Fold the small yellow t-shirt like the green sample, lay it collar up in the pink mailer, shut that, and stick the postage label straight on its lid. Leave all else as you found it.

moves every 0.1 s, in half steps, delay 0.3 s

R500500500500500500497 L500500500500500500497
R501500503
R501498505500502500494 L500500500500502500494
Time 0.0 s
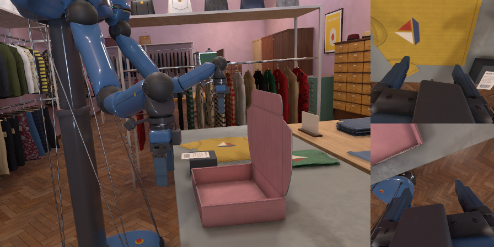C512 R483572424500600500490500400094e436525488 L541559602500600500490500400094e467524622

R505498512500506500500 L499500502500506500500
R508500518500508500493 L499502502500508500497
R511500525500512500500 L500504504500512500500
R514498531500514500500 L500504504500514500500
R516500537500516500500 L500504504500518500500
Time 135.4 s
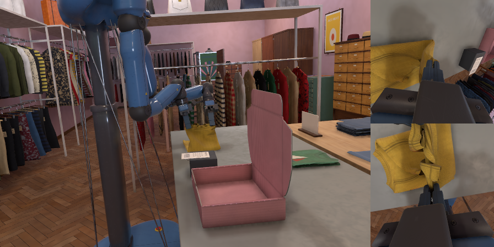C512 R498583623518598499507498400008e447545557 L530583625504581442496442418002e448544663

R496522530503500506500 L496522530496498502500
R496522530505500507500 L496524530496498502500
R497522529504500505500 L497524529497498501500
R496522527504500505500 L498522527497498501500
R497524526503500506500 L497522529496498502500
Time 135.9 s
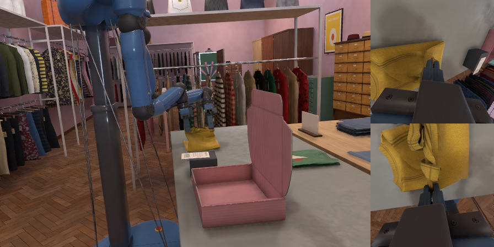C512 R497589630513599503507502400008e449545560 L529588632504580440498440420002e447545664

R498524527503500506500 L497524529495498501500
R497526529503500506500 L497526529495496501500
R496528530503500506500 L498528531496496502500
R496528530504500505500 L498526531496496502500
R497526526504500505500 L497526529496496502500
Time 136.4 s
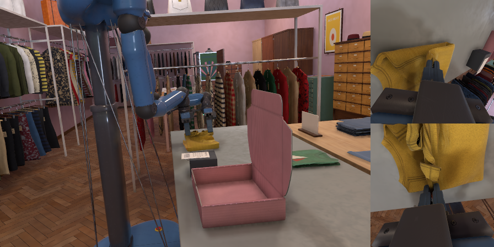C512 R496595638508600506507505400008e452544565 L528595640504577437500437423002e447545665

R496524523501500505500 L498524524496496502500
R498520520501498505500 L498520520
R499514513 L498514515499498502500
R499510509502500501500 L498510511499498502500
hold
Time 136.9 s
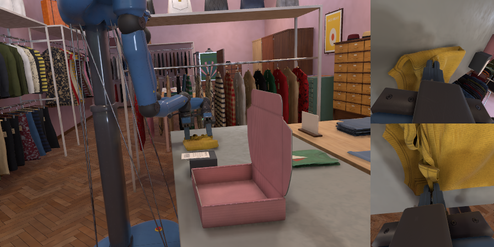C512 R495603645502600507507507401008e455544570 L528602648505575434505434425002e449544666

hold
hold
hold
hold
hold
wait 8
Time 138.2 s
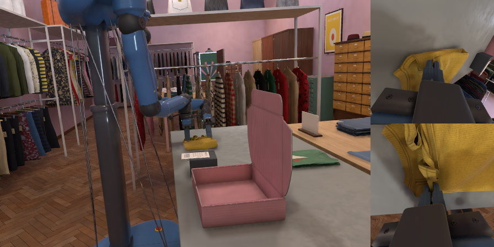C512 R495605647501600508507508401008e456543572 L528604650505575434506433426002e449544667

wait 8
R500500500500500500506 L500500500497500501510
R499500502500500500520 L500498500497500501518
R499498502
R500498500502500501500 L502498501
R500498500 L501498503
R500498500503500499500
R499496502504500500500 L500498504
R499496502506500501500 L499498506
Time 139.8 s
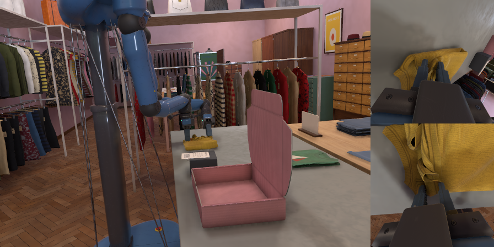C512 R495605647501600509507509401028e456543572 L528604650505574433506433426020e450544667

R500494504507500500500 L499498509501500498503
R500492507507500500500 L500496512503500499504
R499490509509500501500 L498494515
R498488511511500502500 L498492520504500500506
R498486511511500502500 L499490522506500501500
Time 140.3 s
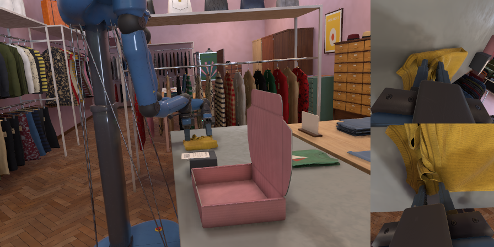C512 R495604647501599513507513401028e455544570 L528603651505574433505433426020e450544667

R499484509509500501500 L500488521506500501500
R500482507507500500500 L501488514506500501500
R500482504504500500500 L499486509506500501503
R499480497503500499500 L502482501507502500500
R500476493501500498503 L501476494509502501500
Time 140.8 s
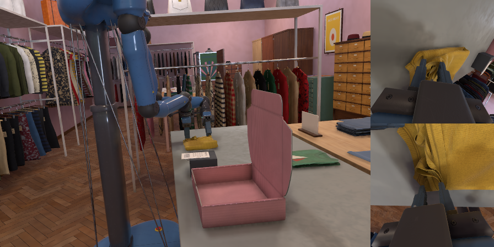C512 R495600650500598522507522403028e454544568 L527601656505577436506436423026e450544668

R500472488499502497500 L501470491511500502500
R500472484500502496505 L502468489512500500503
R499478486 L502474489509500501500
R500486488499500497500 L501480494504500500500
R500492496 L502490497503500499500
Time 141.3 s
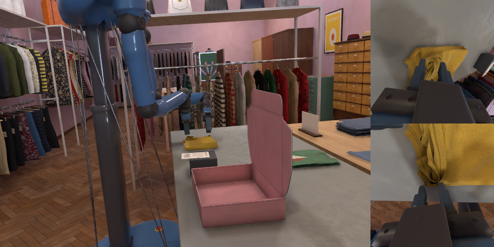C512 R495594649501597524507524403028e453544567 L528595657504582442506442419029e449544667

hold
hold
hold
hold
hold
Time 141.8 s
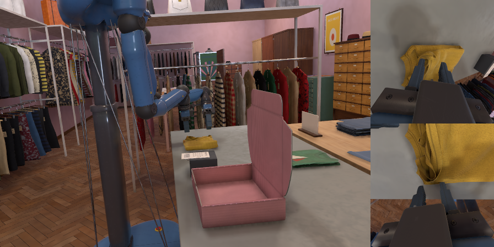C512 R495590647504597524507524403033e452544565 L528591655504585447506447416032e448544666

R500500496 L499500497
R500500493 L501500494502500501503
R499500490 L502498489504502500500
R501500487500500500503 L500498484505502499500
R500500479 L501498478505502499500
R501500475 L503498474507504500500
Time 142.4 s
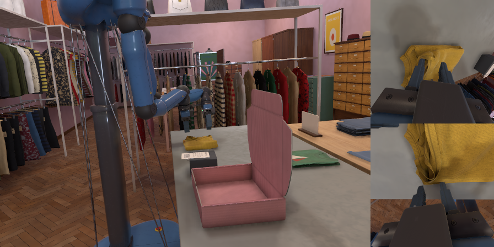C512 R495591646504597524507524403033e452545564 L528591654504585448506447415032e448544666

R500500472 L504498470507504500500
R501502470499500502504 L503498467510504499500
R502502469 L504498465510504499500
R501502466 L505498464510506499503
R500502465498500499500 L504498461510506499500
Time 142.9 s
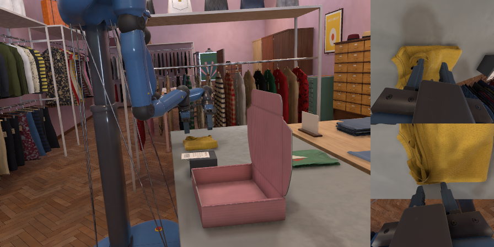C512 R495591640503597524507524403037e450545560 L529591647503588453503453412035e448544665

R500502465 L505498459511504497500
R501502463497500501500 L505498459511504497500
R501502463497500501503 L505498459512506500500
R502500464 L504498461512506500500
R501502466 L503498463510506499500
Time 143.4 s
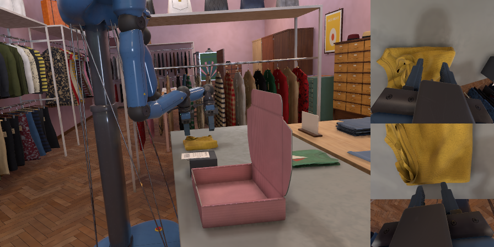C512 R496591630503597523507523403037e446545554 L531590637502593463498463407038e450544663

R500502468 L504498465508504498500
R499502469499500502500 L506496466508504498503
R500500472 L504498470510504499500
R501500475 L502500473507504500500
R500502479498500499500 L502498476505504499500
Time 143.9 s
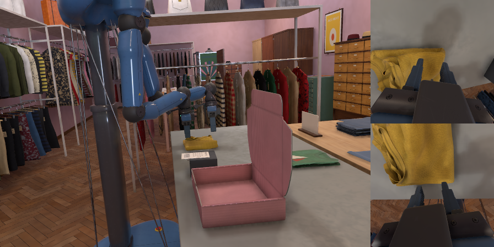C512 R496592621502597522507522403040e441545550 L532590626502596472493472404038e453544661

R502502485 L502498480504502500500
R502500489498500499503 L501500487504502500500
R500500493 L501500494
R500500496
hold
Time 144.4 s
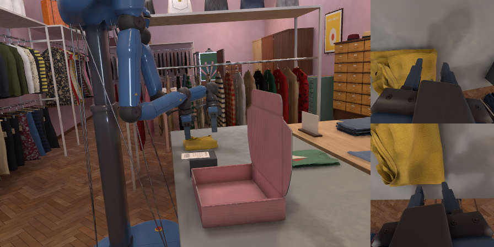C512 R496592615502598522507521403040e438544547 L533590620501598479490479403041e457543658

hold
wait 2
R500504500
R500510500499500502500
R498516499
R499524497501500503497
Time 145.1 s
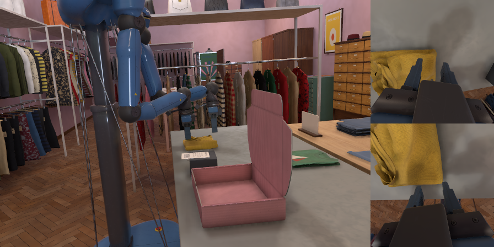C512 R496592614502598521507521402043e437544547 L533590619501598479490479403041e457543657

R499530497
R501534498501498503500
R501534498
R501534498499500502500
R501530498499500502500
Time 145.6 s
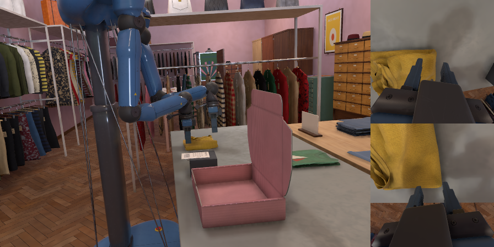C512 R496599614500598521507521402043e437544547 L533590619501598479490479403041e457543657

R501526498
R501518498
R500512500
R500506500
R500502500499500502500
